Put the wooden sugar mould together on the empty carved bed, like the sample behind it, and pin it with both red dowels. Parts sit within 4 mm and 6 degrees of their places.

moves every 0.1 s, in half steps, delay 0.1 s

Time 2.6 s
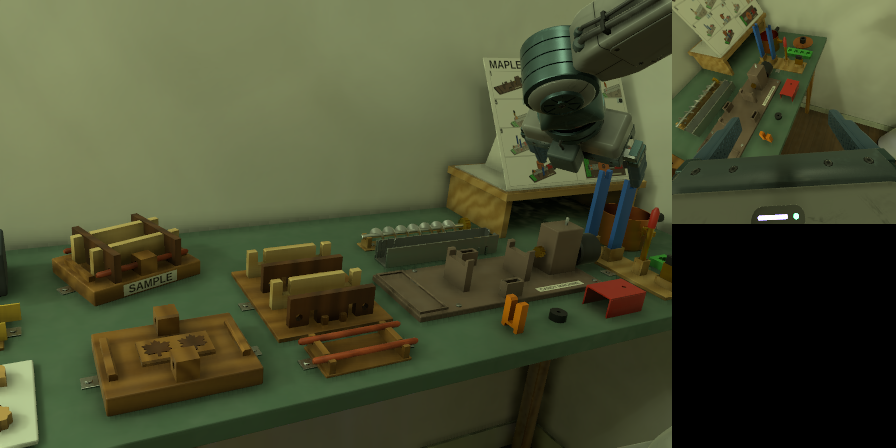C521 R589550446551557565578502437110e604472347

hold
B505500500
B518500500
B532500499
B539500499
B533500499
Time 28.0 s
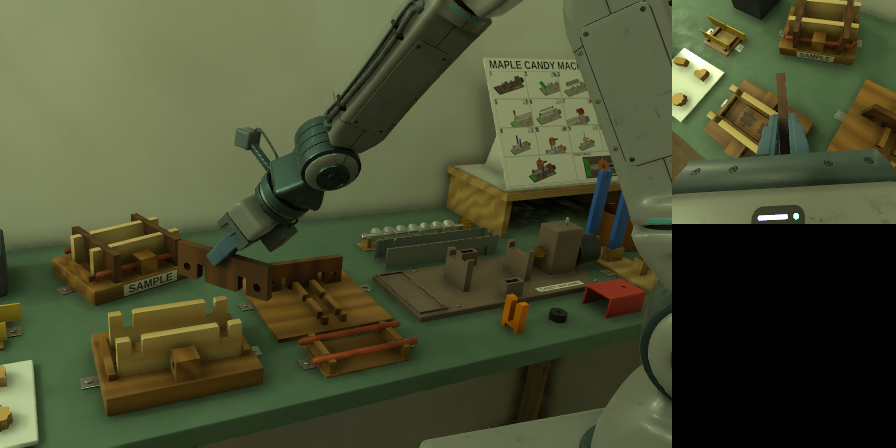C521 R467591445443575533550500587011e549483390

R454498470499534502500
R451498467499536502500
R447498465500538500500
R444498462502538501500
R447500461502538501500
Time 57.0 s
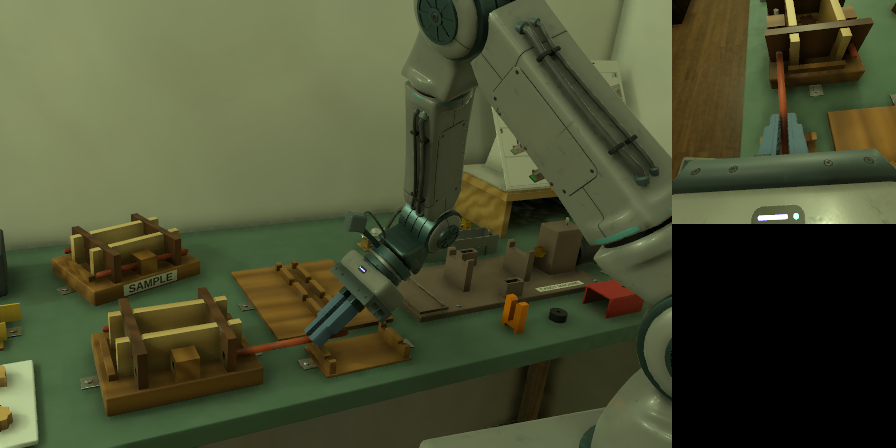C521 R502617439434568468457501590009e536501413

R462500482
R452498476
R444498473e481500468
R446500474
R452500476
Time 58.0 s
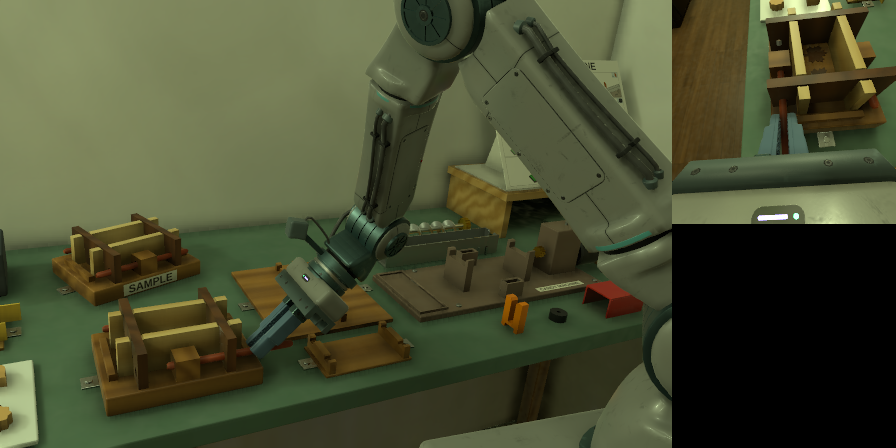C521 R484617430434568468457501590009e531501405

hold
R500500500500500500515
hold
hold
hold
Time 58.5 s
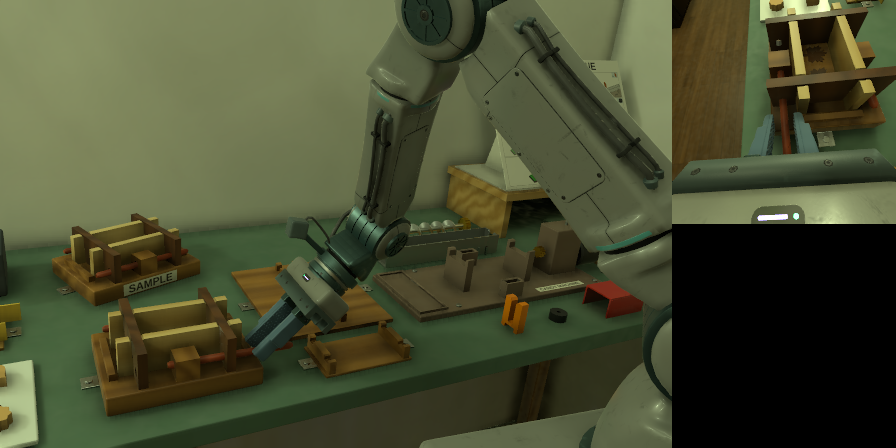C521 R484617430434568468457501590024e531501405

R504500502501500498500
R518502509502500494500
R536504517506500492500
R556506527508498486500
R567508532509498484500
R559508531508500486500e506494500
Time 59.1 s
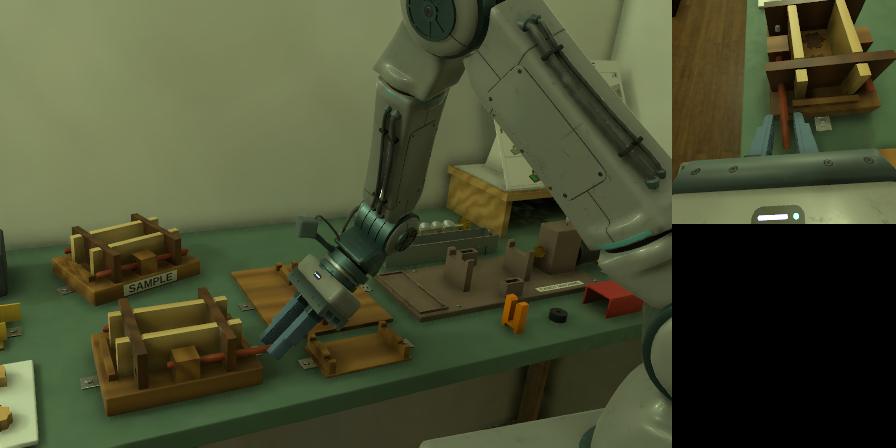C521 R492618434440574471457500590024e533499405

R544506520506500490500
R522504509
hold
hold
R498500499501500498476
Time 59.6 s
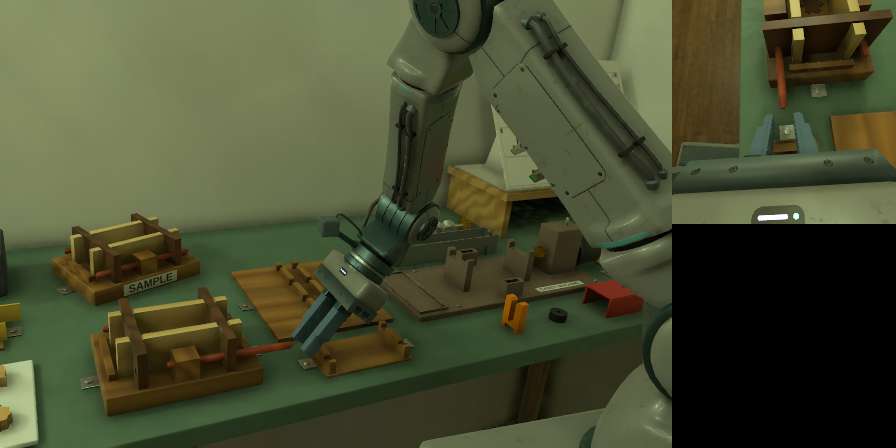C521 R500619438444578474457499590024e534499405

hold
hold
hold
R498498499
R489498495
R477500488
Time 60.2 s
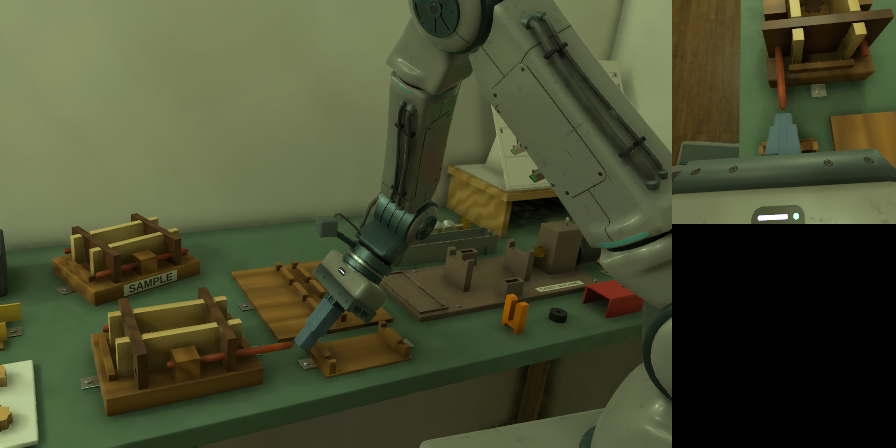C521 R500619438445579474457499590000e534499405

R462500482
R453500477
R452500476
R453500477
R462500482
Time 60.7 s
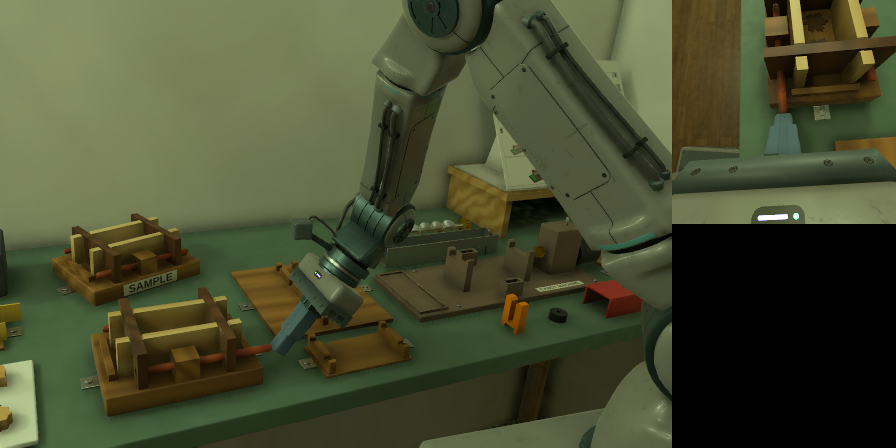C521 R489619433445579474456499590000e531499400

R473498487e488504487
hold
R496500498
hold
hold
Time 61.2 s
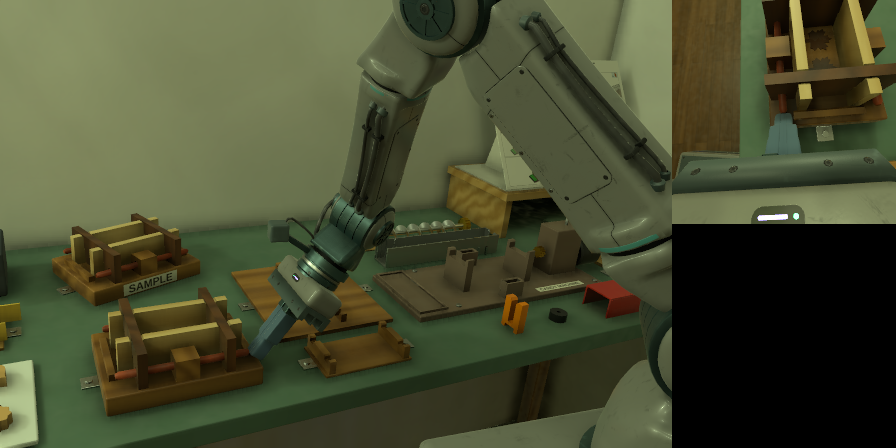C521 R485619431445579474457499590000e530499398

R511478505
R524454510497500501500
R540426512496500505500
R551412512494500510540
R556402506492500514540e575446490
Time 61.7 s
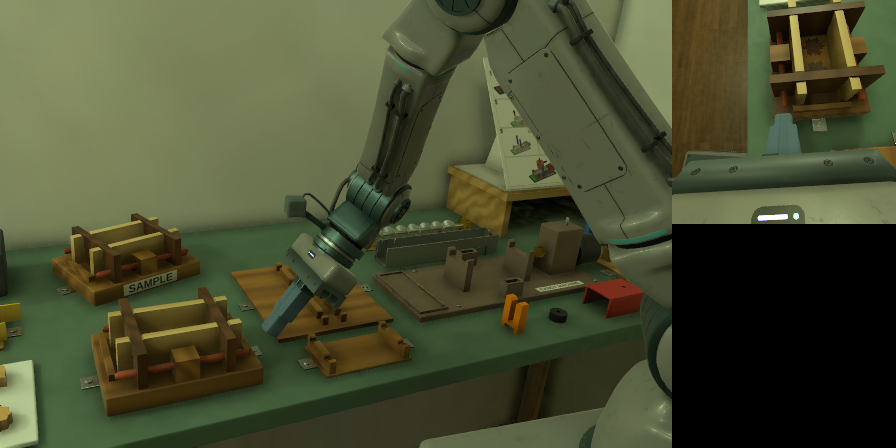C521 R492606433442576472457500590012e540491398

R556404501491498516540e573452487
R544424499492498514540
R530448500495500511540
R515474500497500507530
hold
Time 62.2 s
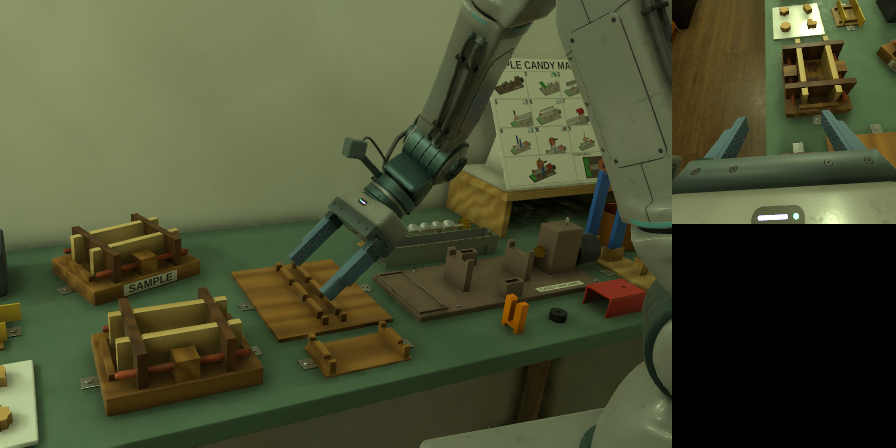C521 R502589433434568468457500590109e553482395

hold
hold
hold
hold
hold
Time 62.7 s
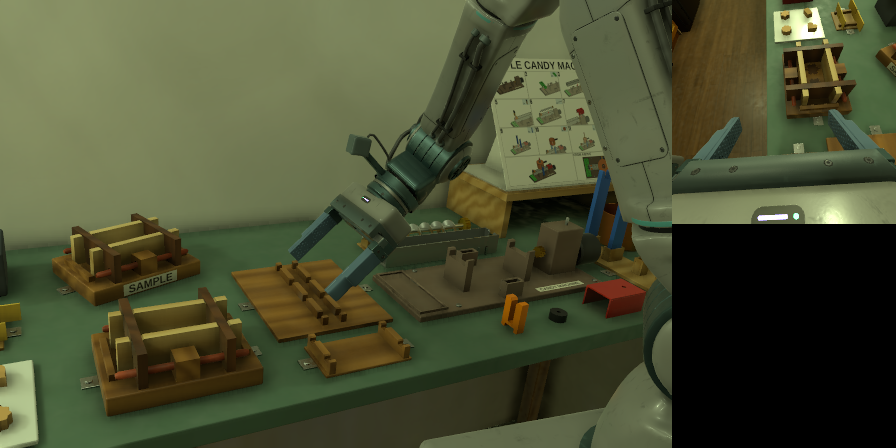C521 R501589433434568468456500590109e553482395

hold
hold
hold
hold
hold
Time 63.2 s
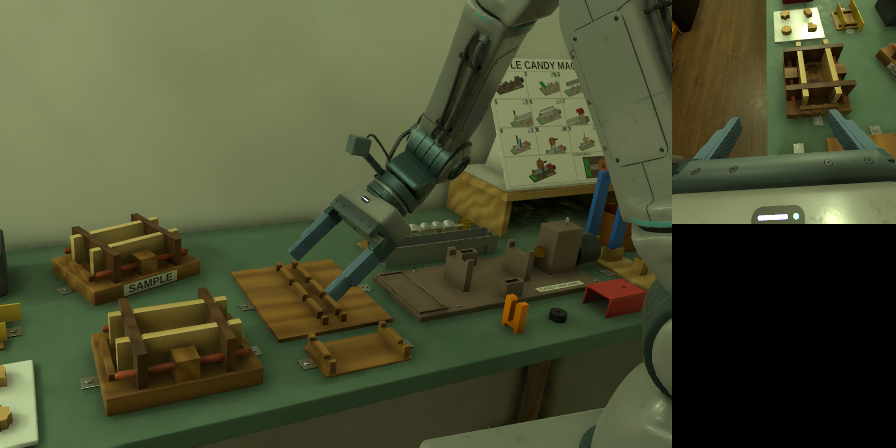C521 R501589433434568468456500590109e553482396

done
